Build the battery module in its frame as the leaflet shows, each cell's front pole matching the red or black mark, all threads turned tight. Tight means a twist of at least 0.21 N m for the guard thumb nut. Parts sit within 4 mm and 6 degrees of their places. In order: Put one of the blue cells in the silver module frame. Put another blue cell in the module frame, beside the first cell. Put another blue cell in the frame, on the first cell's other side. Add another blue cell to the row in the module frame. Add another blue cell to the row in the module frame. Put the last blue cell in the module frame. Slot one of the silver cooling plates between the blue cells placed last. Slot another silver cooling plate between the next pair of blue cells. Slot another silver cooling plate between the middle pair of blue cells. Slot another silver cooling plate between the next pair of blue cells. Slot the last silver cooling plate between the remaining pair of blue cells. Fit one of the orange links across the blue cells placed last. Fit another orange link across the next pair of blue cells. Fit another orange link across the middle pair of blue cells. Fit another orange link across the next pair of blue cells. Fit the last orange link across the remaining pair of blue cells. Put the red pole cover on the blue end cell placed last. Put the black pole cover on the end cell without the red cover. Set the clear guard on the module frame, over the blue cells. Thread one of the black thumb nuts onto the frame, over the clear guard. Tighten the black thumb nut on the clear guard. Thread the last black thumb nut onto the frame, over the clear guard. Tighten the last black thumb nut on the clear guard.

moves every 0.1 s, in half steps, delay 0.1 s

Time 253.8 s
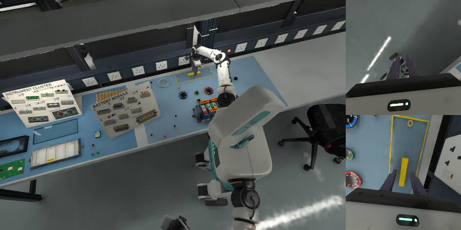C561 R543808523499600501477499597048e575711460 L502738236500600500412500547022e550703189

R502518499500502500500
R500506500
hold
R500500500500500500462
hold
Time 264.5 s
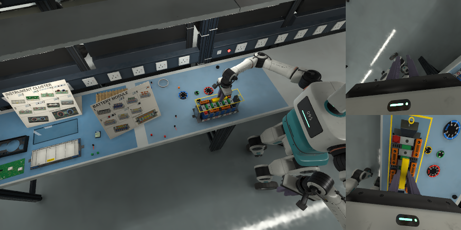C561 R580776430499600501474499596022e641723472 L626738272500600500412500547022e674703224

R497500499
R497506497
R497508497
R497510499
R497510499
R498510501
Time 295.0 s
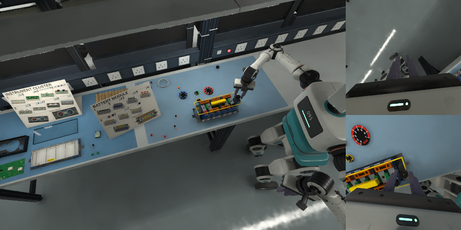C561 R617783440500600500599500487039e671723491 L626738272500600500412500547022e674703224

R500500500500392500500
R500500500500390500500
R500500500500390500500
R500500500500390500500
R500500500500390500500
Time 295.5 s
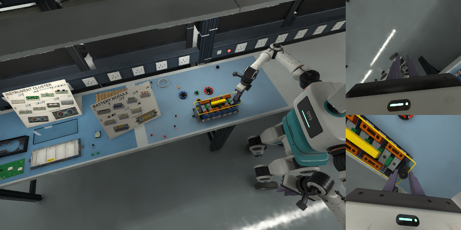C561 R617783440500600500563499578039e670722491 L626738272500600500412500547022e674703224

R500500500500390500500
R500500500498392501500
R500500500498392501500
R500500500500390500500
R500500500500390500500
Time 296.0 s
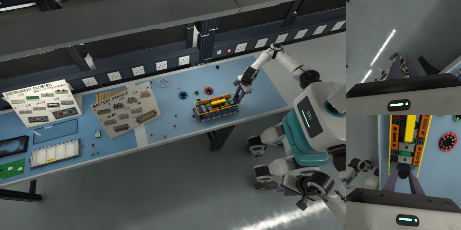C561 R617783440500600500466500594039e671722491 L626738272500600500412500547022e674703224

R500500500500390500500e503492503
R500500500500390500500
R500498500500392500500
R500500500500392500500
R500500500500390500500
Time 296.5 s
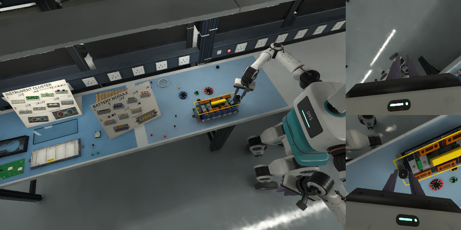C561 R617783440500600500402500519039e671721491 L626738272500600500412500547022e674703224

R500500500500390500500
R500500500500390500500
R500500500500390500500
R500500500500392500500
R500500500500392500500
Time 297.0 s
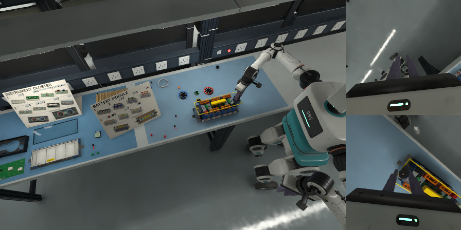C561 R617783439500600500434499425039e671721492 L626738272500600500412500547022e674703224

R500500500500390500500
R500500500500390500500e495494498
R500500500500390500500
R500500500500408500500
R502500499502450499500
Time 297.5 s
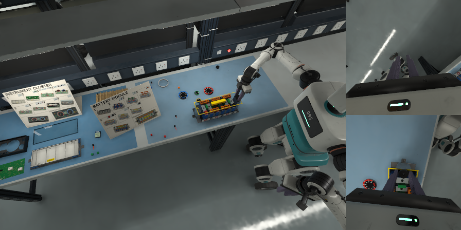C561 R617783439500600499529499404039e671721492 L626738272500600500412500547022e674703224

R500500500
hold
R500500500500500500480
hold
hold
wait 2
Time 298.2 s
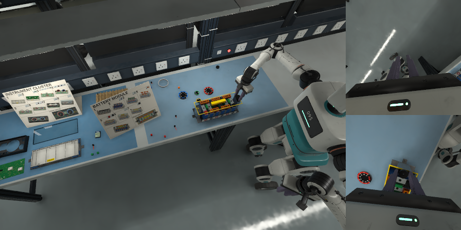C561 R617783439500600500542500409035e670721491 L626738272500600500412500547022e674703224

hold
R500500500500506500500
R500500500500522500500
R500500500500544500500
R500500500500576500500
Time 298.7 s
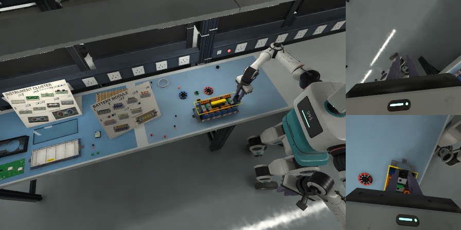C561 R617783439500600500535500406030e670721491 L626738272500600500412500547022e674703224

R500500500500600500500
R500500500500608500500
R500500500500608500500
R500500500500608500500
R499500498500610500500
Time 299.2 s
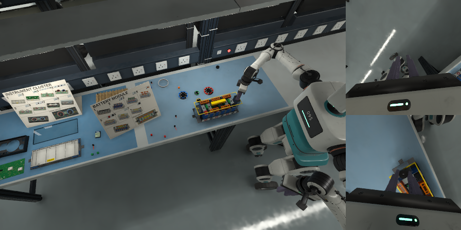C561 R617783440500600500450500413030e671721492 L626738272500600500412500547022e674703224

R499500498500610500500e501492502
R499500498500610500500
R499500498500610500500
R499500498500610500500
R497500499500610500500
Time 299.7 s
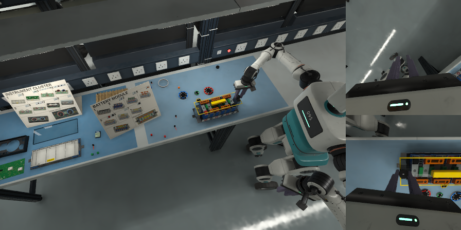C561 R617783440500600500400500499030e671721492 L626738272500600500412500547022e674703224

R497500499500610500500
R497500499500610500500
R497500499500608500500
R497500499500608500500
R496500499500610500500
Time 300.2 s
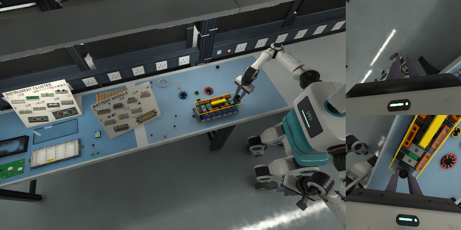C561 R617783440500600500447500585030e671722491 L626738272500600500412500547022e674703224

R496500499500610500500
R496500499501610502500
R496500501501610502500
R496500501501610502500e500496500
R496500501501610502500
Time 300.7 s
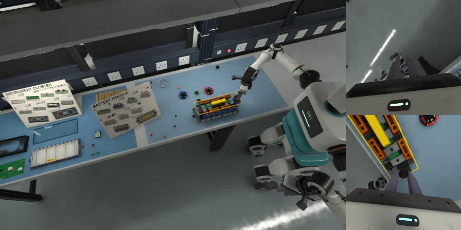C561 R617783439501600500546500589030e671723491 L626738272500600500412500547022e674703224

R496500501501610502500
R496498501503610501500
R496498501502610499500
R499498503500610500500
R499498503500594500500
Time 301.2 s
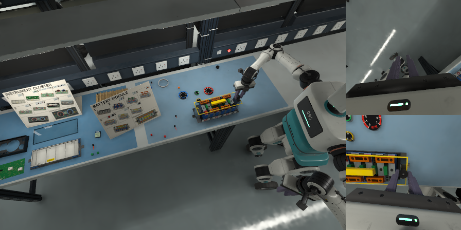C561 R617783439501600500600499506030e670723491 L626738272500600500412500547022e674703224

R499498503500552500500
hold
hold
R499498503502500499510
R499498503502500499509
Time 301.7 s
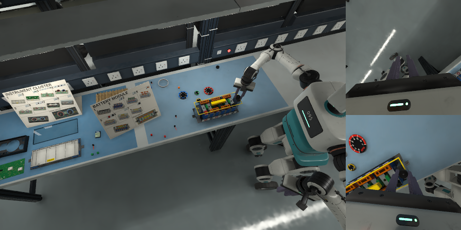C561 R617783439500600500593499463030e671723491 L626738272500600500412500547022e674703224

hold
hold
R500500500500498500500
R500502500500486500500
R502502499500470500500
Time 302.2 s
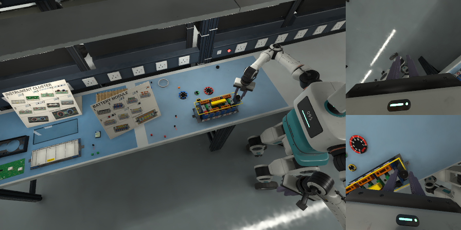C561 R617783440500600500593500463039e670723491 L626738272500600500412500547022e674703224

R502502499500440500500
R500502500500410500500
R500500500500394500500e501492502
R500500500500390500500
R500500500500390500500
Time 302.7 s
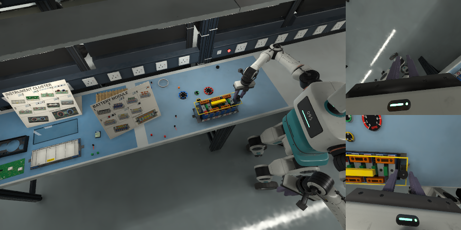C561 R617784440500600500596500527039e670722491 L626738272500600500412500547022e674703224

R500500500500392500500
R500500500500392500500
R500500500500390500500
R500500500500390500500
R500500500500390500500
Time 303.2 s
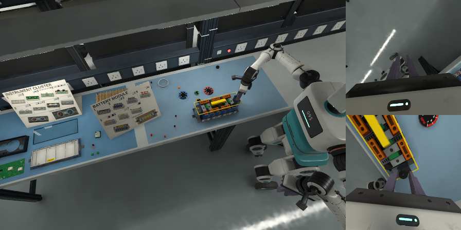C561 R617784440500600501527499596039e671722491 L626738272500600500412500547022e674703224

R500500500500390500500
R500500500500390500500
R500500500500392500500
R500500500500392500500e503492503
R500500500500390500500
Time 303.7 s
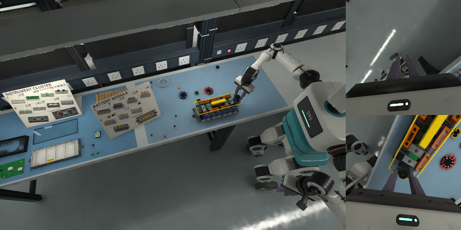C561 R617783440499600500431499572039e671722491 L626738272500600500412500547022e674703224

R497500499500390500500
R500500500500390500500
R500500500500390500500
R500500500500392500500
R500500500500392500500
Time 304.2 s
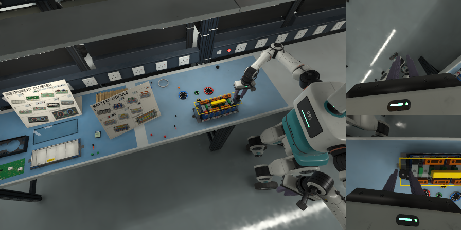C561 R617784440499600500403499477039e671721492 L626738272500600500412500547022e674703224

R500500500500390500500
R500500500502390499500
R500500500502390499500
R500500500500390500500e497494499
R500500500500390500500
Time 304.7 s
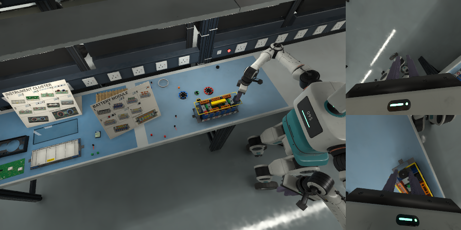C561 R617784439500600500469500405039e671722491 L626738272500600500412500547022e674703224

R500500500500394500500
R500500500500428500500
R500500500500472500500
hold
R500500500500500500480
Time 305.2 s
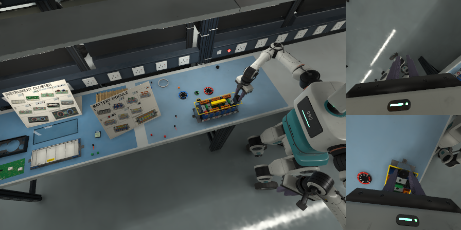C561 R617784440500600500541499409039e671721492 L626738272500600500412500547022e674703224

hold
hold
hold
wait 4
R500500500500516500500
R500500500500536500500
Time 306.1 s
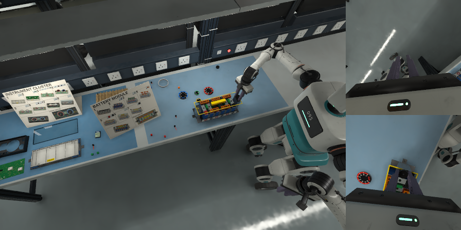C561 R617784439500600499542499409031e671721492 L626738272500600500412500547022e674703224

R500500500500564500500
R500500500500590500500
R500500500500602500500
R500500500500604500500
R500500500500604500500
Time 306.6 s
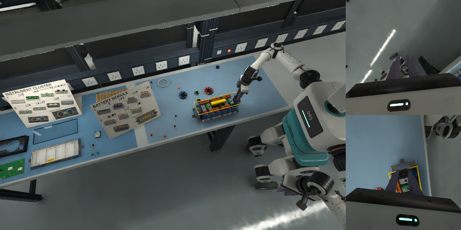C561 R617784440500600499477499403031e671721492 L626738272500600500412500547022e674703224

R500500500500604500500e497496499
R499500498500604500500
R499500498500604500500
R499500498500604500500
R499500498500604500500
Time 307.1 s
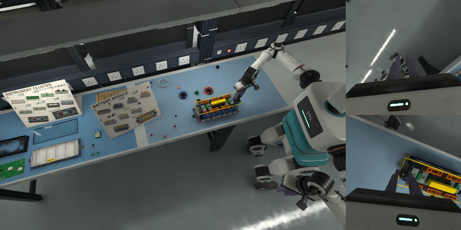C561 R617784440499600500406499465031e671721492 L626738272500600500412500547022e674703224

R497498499500604500500
R497498499500604500500
R497498499500604500500
R497498499498606501500
R497498499498606501500e500498500
